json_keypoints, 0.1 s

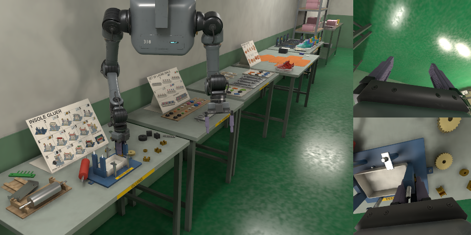R 179 -210 76, 0 0 -100, -86 51 0, 23. L 417 279 328, 34 8 -94, 2 100 9, 94. Base. Camera 1690 113 908, -92 -2 -38, -3 100 2
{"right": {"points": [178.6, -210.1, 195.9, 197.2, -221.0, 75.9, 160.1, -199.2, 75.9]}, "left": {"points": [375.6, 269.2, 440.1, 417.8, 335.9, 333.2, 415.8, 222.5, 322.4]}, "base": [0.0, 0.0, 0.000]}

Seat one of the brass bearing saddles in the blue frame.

{"right": {"points": [178.6, -210.1, 195.8, 203.7, -224.8, 75.9, 153.6, -195.4, 75.8]}, "left": {"points": [375.6, 269.2, 440.3, 417.8, 335.9, 333.5, 415.9, 222.4, 322.7]}}
